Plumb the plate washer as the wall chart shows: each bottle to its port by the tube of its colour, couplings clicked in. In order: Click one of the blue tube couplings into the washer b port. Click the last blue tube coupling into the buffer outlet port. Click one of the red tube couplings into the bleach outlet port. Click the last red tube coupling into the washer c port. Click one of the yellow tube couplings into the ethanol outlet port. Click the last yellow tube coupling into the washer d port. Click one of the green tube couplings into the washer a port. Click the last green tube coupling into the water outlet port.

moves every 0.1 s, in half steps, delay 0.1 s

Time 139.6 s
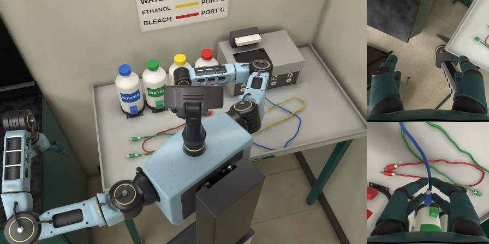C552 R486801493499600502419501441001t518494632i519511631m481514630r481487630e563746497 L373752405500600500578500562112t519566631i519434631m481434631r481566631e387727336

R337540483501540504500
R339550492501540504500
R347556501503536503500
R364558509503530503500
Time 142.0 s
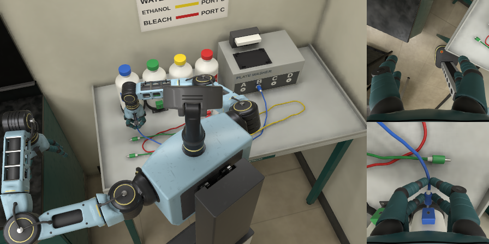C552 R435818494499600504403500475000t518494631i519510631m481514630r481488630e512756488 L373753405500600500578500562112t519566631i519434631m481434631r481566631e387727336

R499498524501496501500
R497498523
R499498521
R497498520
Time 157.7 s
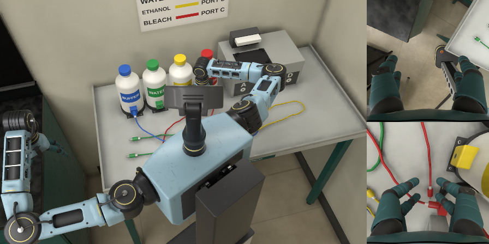C552 R510815522500600499459501591032t519476631i519524631m481523631r481476631e578745490 L373752405500600500578500562112t519566631i519434631m481434631r481566631e387727336

R500504500
hold
hold
R499516499t500505500i500495500m500495500r500505500
R494532500501498501500
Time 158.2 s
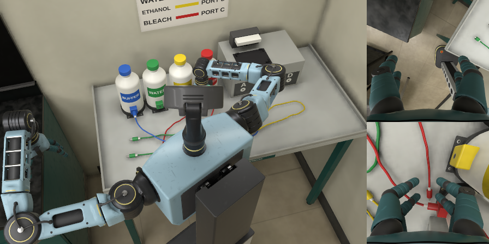C552 R510816522500600500460500591031t519476631i519524631m481523631r481476631e578746490 L373752405500600500578500562112t519566631i519434631m481434631r481566631e387727336

R493552501t500505500i500495500m500495500
R494562503t500505500i500495500m500495500r500505500
R496556501t500505500i500495500m500495500r500505500
R497542500t500505500i500495500m500495500
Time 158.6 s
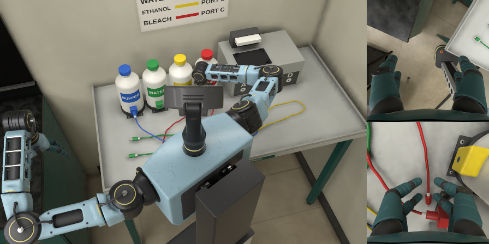C552 R509823523500600500459500591021t519482631i519519631m481518631r481481631e576749491 L373752405500600500578500562112t519566631i519434631m481434631r481566631e387727336

R499522499t500505500i500495500m500495500r500505500
Rt500505500i500495500m500495500r500505500
Rt500505500i500495500m500495500
Rt500505500i500495500m500495500r500505500
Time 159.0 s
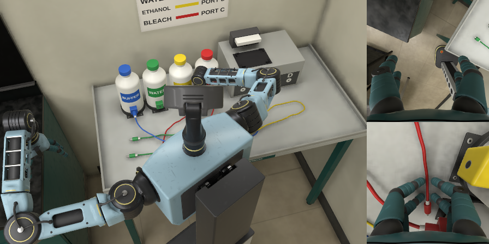C552 R508828523500600500459500591009t519488631i519513631m481513631r481487631e575751491 L373752405500600500578500562112t519566631i519434631m481434631r481566631e387727336

Rt500505500i500495500m500495500r500505500
Rt500505500i500495500m500495500
Rt500506500i500494500m500494500r500505500
R501502499t500507499i500493499m500493499r500506499
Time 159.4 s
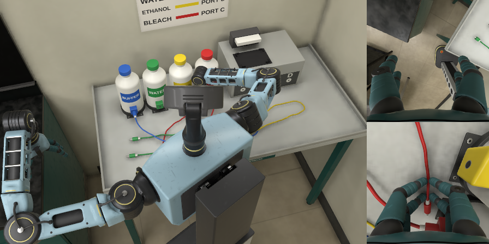C552 R508828523500600500459500591002t519492632i519510632m481510632r481490632e575751491 L373752405500600500578500562112t519566631i519434631m481434631r481566631e387727336

Rt500504499i500492499m500492499r500507499
R503504497t500503498i500496498m500496498r500506498
R500502489t500517492i500477488m500477488r500522489
R500502475t500529482i500461472m500462472r500538473
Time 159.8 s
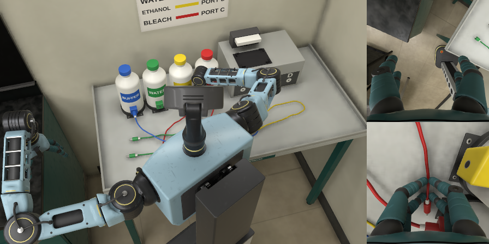C552 R508828523500600500459499591000t518493633i519509633m481509633r481490633e575751491 L373752405500600500578500562112t519566631i519434631m481434631r481566631e387727336

R498498456t500536473i500453456m500452456r500547457
R497494443r500546458
R497492449i500455458m500453457
R497494463t500533475
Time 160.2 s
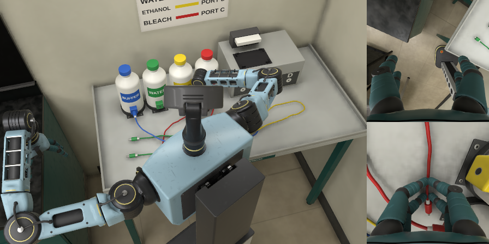C552 R508827518500600501459499591000t519496631i519506632m481508632r481491632e576750490 L373752405500600500578500562112t519566631i519434631m481434631r481566631e387727336

R500496480
hold
hold
hold
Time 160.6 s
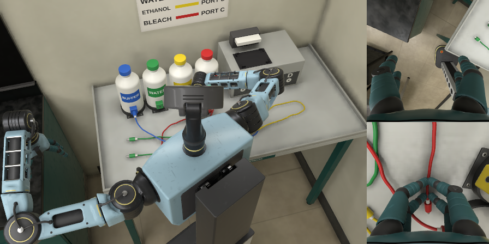C552 R507827513500600500459499591000t519496631i519506632m481508632r481491632e577750489 L373752405500600500578500562112t519566631i519434631m481434631r481566631e387727336

hold
Rt500529478i500459464m500457463r500543464
R501496499t500512491i500478484m500476483r500524484
Rt500489499i500506498m500504497r500497497
Rt500481500i500518500m500515499r500486499
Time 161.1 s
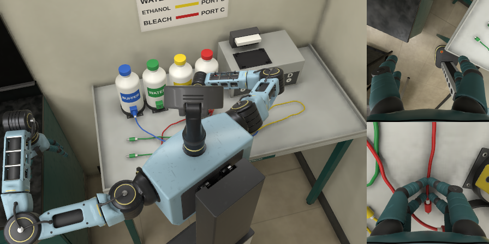C552 R508827513500600500459500591000t519494631i519506631m481509632r481490632e577750489 L373752405500600500578500562112t519566631i519434631m481434631r481566631e387727336

R501496499t500480500i500520500m500517499r500484499
R501492499t500487501i500516501
R501484499t500496500i500506500m500506500r500494500
R501476499t500501500m500501500
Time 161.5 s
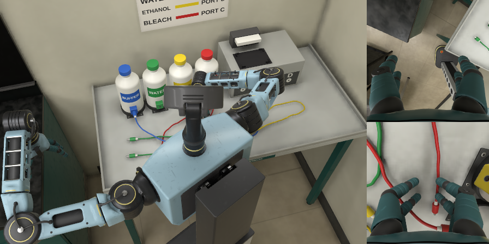C552 R508826513499600500459500591033t519475631i519524631m481524631r481476631e578749489 L373752405500600500578500562112t519566631i519434631m481434631r481566631e387727336

R501474499
R504476499t500501500r500501500
R518484501500498500500
R534492505501496499500
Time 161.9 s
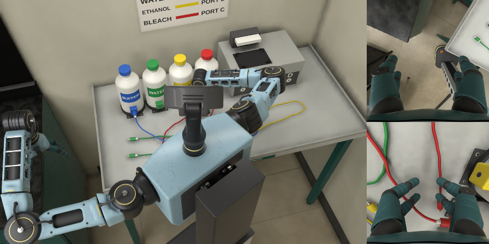C552 R508822513499600500459500591032t519476631i519524631m481524631r481476631e578748489 L373752405500600500578500562112t519566631i519434631m481434631r481566631e387727336

R538498512500494497500
R535500515499494499500
R523500514
R514500508500498500500
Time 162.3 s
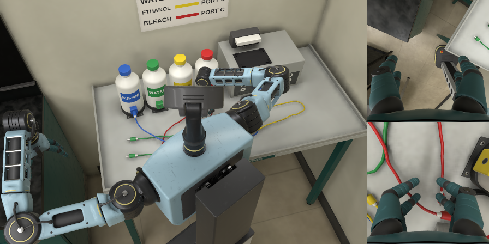C552 R513821515500600500456500590032t519476631i519524631m481524631r481476631e582746488 L373752405500600500578500562112t519566631i519434631m481434631r481566631e387727336

hold
hold
hold
R504476496r500500501
R504452493
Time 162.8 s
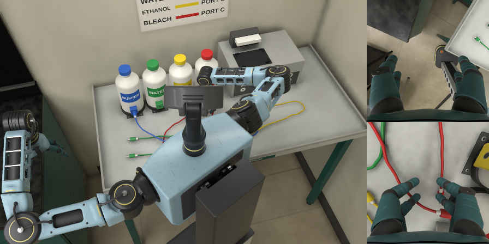C552 R514821516500600500456500590032t519476631i519524631m481524631r481476631e582745487 L373752405500600500578500562112t519566631i519434631m481434631r481566631e387727336

R503434497
R501432501
R500450503
R500468503
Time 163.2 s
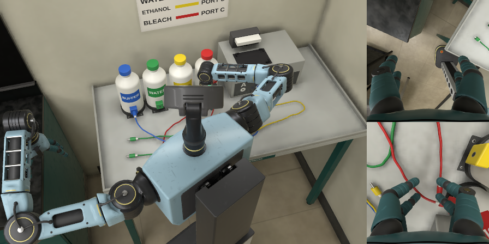C552 R515813515500600500456500590032t519476631i519524631m481524631r481476632e584743487 L373752405500600500578500562112t519566631i519434631m481434631r481566631e387727336

hold
hold
hold
hold
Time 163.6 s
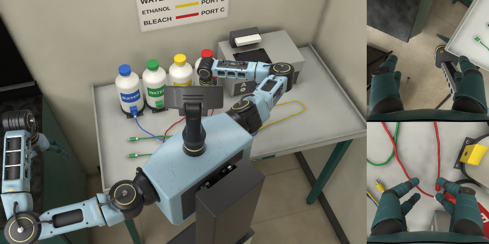C552 R514809516500600500455500590032t519476631i519524631m481524631r481476632e584742487 L373752405500600500578500562112t519566631i519434631m481434631r481566631e387727336

R489512511500502500500
R478526526e466516520
R468544536
R468554538500502500500
R476556527
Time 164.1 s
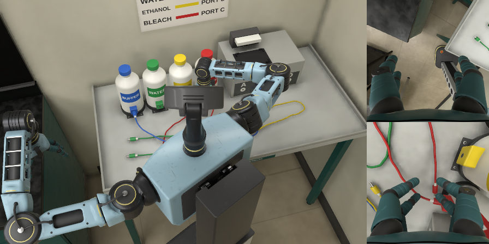C552 R512813519500600500456501590031t519476631i519524631m481524631r481476632e580744489 L373752405500600500578500562112t519566631i519434631m481434631r481566631e387727336

R487550513
R497534503
R501520499
hold
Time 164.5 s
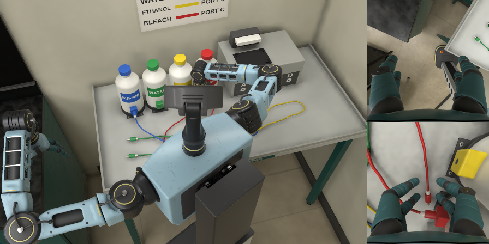C552 R508821523501600499457501590031t519476631i519524631m481524631r481476632e576748491 L373752405500600500578500562112t519566631i519434631m481434631r481566631e387727336

hold
hold
hold
R501516499t500505500i500495500m500495500r500506499
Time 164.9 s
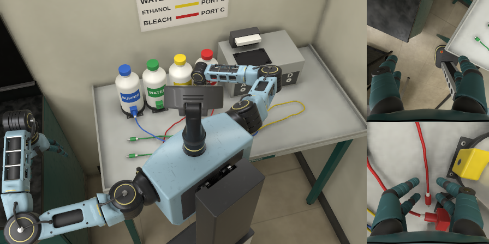C552 R508822523500600500457500590031t519476631i519524631m481524631r481476632e575748491 L373752405500600500578500562112t519566631i519434631m481434631r481566631e387727336

R500532500501498501500
R500538500t500505500r500506499
R500530500t500505500i500495500m500496500r500505500
R501518499t500505500i500495500m500496500r500504500
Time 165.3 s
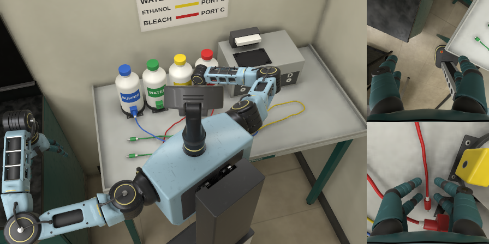C552 R508827523500600500456500590022t519481631i519519631m481520631r481482631e575750491 L373752405500600500578500562112t519566631i519434631m481434631r481566631e387727336

Rt500505500m500496500r500504500
Rt500505500i500495500m500496500r500505500
Rt500505500i500495500m500496500
Rt500505500i500495500m500496500r500504500
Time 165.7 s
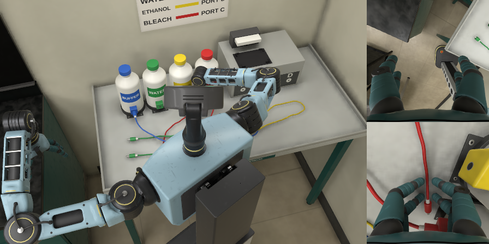C552 R508828523500600500456500590011t519487631i519514631m481515631r481486631e574750491 L373752405500600500578500562112t519566631i519434631m481434631r481566631e387727336

Rt500505500i500495500m500496500r500504500
Rt500505500i500495500m500496500r500504500
Rt500505500i500495500m500496500r500504500
Rt500505500i500495500m500495500r500504500
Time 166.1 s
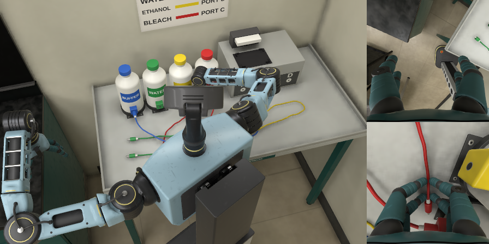C552 R508828523500600500456500590002t519492632i519510632m481511631r481490631e574750491 L373752405500600500578500562112t519566631i519434631m481434631r481566631e387727336

R503502500t500506500i500494500m500501500r500505500
Rt500507499i500493499m500501500r500506500
R501504499t500503498i500497498r500507499
R501504487500502500500t500502498i500497498m500499499r500507499
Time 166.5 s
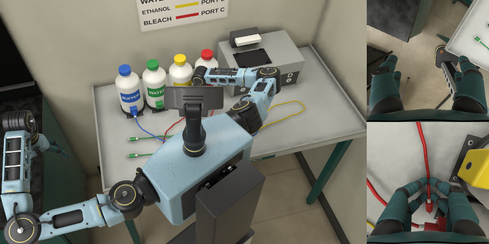C552 R508828523500600500456500590001t518493633i519510633m481513632r481493632e575750491 L373752405500600500578500562112t519566631i519434631m481434631r481566631e387727336

R498500470500504500500t500510495i500486494m500489495r500511495
R484492442t500522488i500468481m500470483r500527482
R470480422500504500500t500532479i500456465m500456468r500539466
R460452424500504500500t500535474i500453458m500453461r500543459
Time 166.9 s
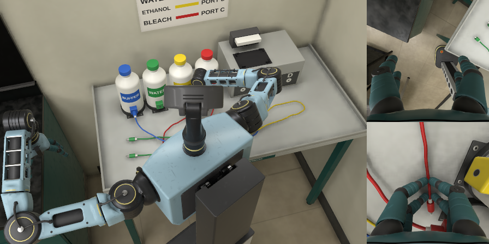C552 R507827518500600500457500591000t518494632i519509632m481514632r481495632e575750491 L373752405500600500578500562112t519566631i519434631m481434631r481566631e387727336

R464422439
R493404468500504500500
R530402490
R574422508497504500500
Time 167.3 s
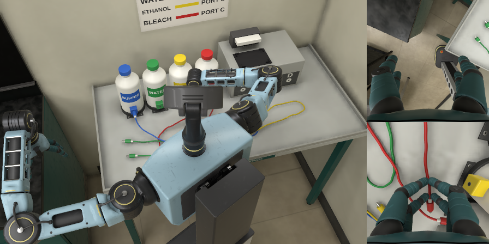C552 R503813509499600501460499592000t518494632i519508632m481513632r481495631e578747490 L373753405500600500578500562112t519566631i519434631m481434631r481566631e387727336

R608448519497504500500
R627474525497504500500
R635490529499504499500
R635500529499504499500
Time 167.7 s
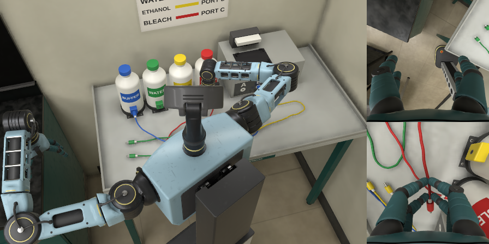C552 R522807512499600500462499592000t518494632i519508632m481513632r481495631e591736482 L373752405500600500578500562112t519566631i519434631m481434631r481566631e387727336

R635506529
R632514529500504500500
R627526528501504499500t500534475i500455459e536460449
R619550525501506499500e522478466 Le500494500
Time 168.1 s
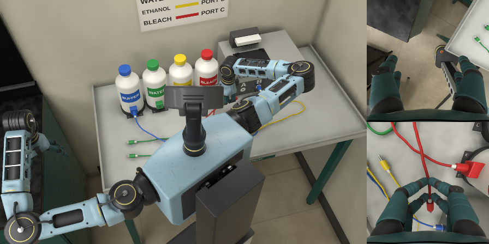C552 R540809517499600500463500593000t518495632i519508632m481513632r481495631e598729474 L373752405500600500578500562112t519566631i519434631m481434631r481566631e387727336

R605574522
R579588516500504500500
R555590510501504499500
R531570505501504499500
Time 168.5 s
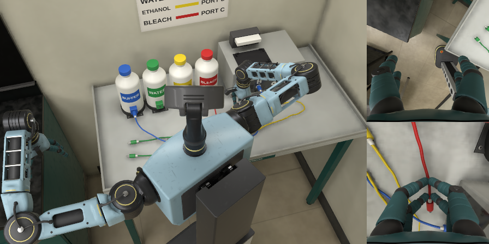C552 R557821521499600500466500594000t518495632i519508632m481513632r481495632e601726471 L373752405500600500578500562112t519566631i519434631m481434631r481566631e387726336

R516546501501504499500
hold
R503508497
hold
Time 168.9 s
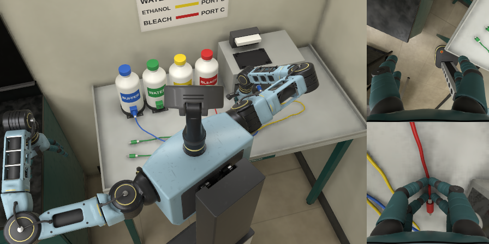C552 R559828521500600500467500595000t518495631i519508632m481513632r481495631e599729473 L373752405500600500578500562112t519566631i519434631m481434631r481566631e387726336

hold
hold
R503500500
hold
hold
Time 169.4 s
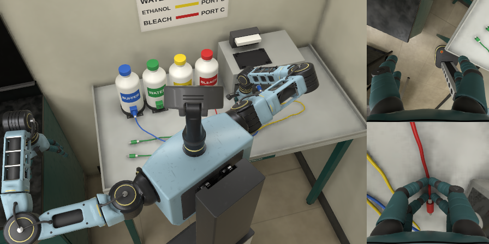C552 R559828521500600500467500595000t518495631i519508632m481513632r481495631e599729473 L373753405500600500578500562112t519566631i519434631m481434631r481566631e387726336

hold
hold
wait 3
R500502497500498500500t500532476i500455460m500455463r500541461
R500504497500496500500t500520486i500467476m500466478r500529477
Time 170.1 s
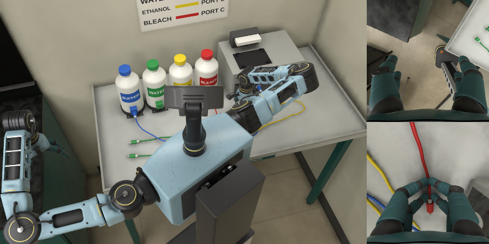C552 R560828521500600500467500595000t518495631i519508632m481513632r481495631e599729473 L373752405500600500578500562112t519566631i519434631m481434631r481566631e387726336

R500504500500492500500t500496496i500495494m500492494r500501494
R499504501500490500500t500481499i500516499m500511499r500481499
R500504503500486500500t500479500i500520500m500514500r500479500
R499500504500482500500t500479501i500521501m500517501r500478501
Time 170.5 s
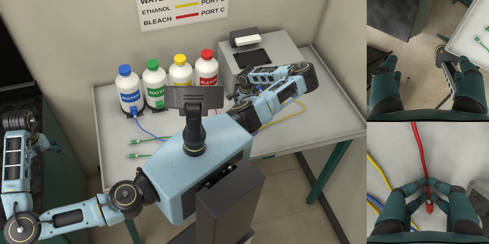C552 R559828521500600500464500593002t518490629i519508629m481512629r481491629e599729473 L373752405500600500578500562112t519566631i519434631m481434631r481566631e387726336

R499502504500480500500t500491501i500515501m500515501r500482501
R499502504500482500500t500498501i500510500m500510501r500487500
R507502507500488500500t500502500
R517502511t500507499i500488498m500488498r500512498
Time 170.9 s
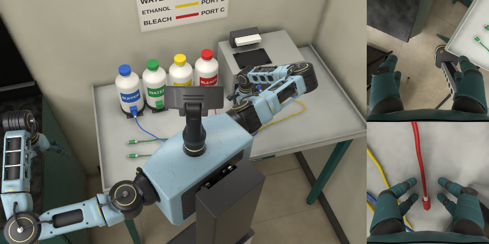C552 R559828522500600500454500589042t519472631i519529631m481530631r481468630e599730474 L373752405500600500578500562112t519566631i519434631m481434631r481566631e387726336

R527504515t500518494i500468489m500469489r500534490
R531504517t500528488i500454476m500454476r500548477
R526502511t500525489i500464480m500464480r500538480
R518498507t500486505i500521507m500514504r500487504
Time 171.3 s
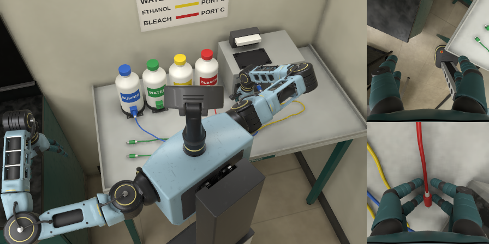C552 R562829525500600500453500588002t519488626i519506624m481513627r481486627e599730473 L373752405500600500578500562112t519566631i519434631m481434631r481566631e387726336

Rt500483506i500525508m500517505r500485505
Rt500480506i500529508m500519505r500483505
Rt500489503i500514504m500515504r500484504
Ri500502500m500510502
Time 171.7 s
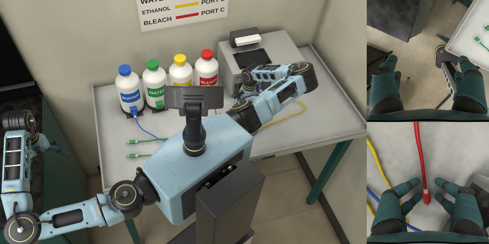C552 R564828526500600500453500588040t519473631i519528632m481527631r481475631e599729473 L373752405500600500578500562112t519566631i519434631m481434631r481566631e387726336

R501506499i500496499
Rm500503500
R500506494500494500500t500501500m500501500r500495500
R499508487499484501500t500502500m500499500r500496500
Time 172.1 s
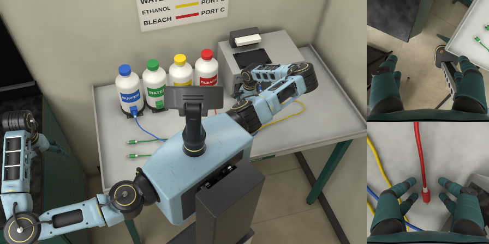C552 R564828526500600500453500588041t519470632i519527631m481532632r481471632e599729473 L373753405500600500578500562112t519566631i519434631m481434631r481566631e387726336

R497508483499480501500t500503499m500498499
Rm500496499r500499500
Rt500501499m500495499
Rt500501500m500495500r500501500
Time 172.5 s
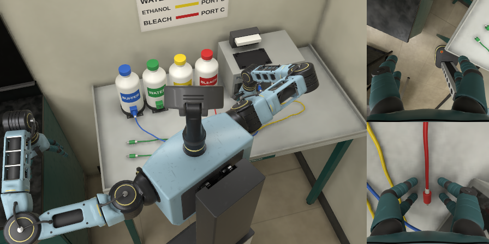C552 R564828524500600500446500584037t519473631i519526631m481531632r481470632e599729473 L373752405500600500578500562112t519566631i519434631m481434631r481566631e387726336

Rm500494500
Rm500494500r500501500
Rr500502500
Rm500494499r500503500
hold
Rm500495499r500504500
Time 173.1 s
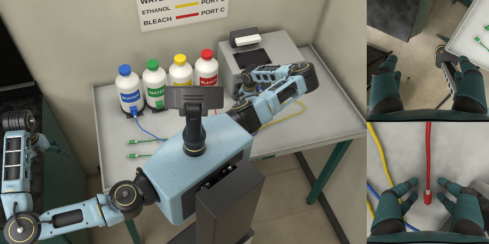C552 R564828524500600500445500583036t519474631i519526631m481527631r481471631e599729473 L373752405500600500578500562112t519566631i519434631m481434631r481566631e387726336

Rr500504500
Rm500501500r500504500
Ri500499500r500505500
Rm500503501
Rr500505500
Rr500505500
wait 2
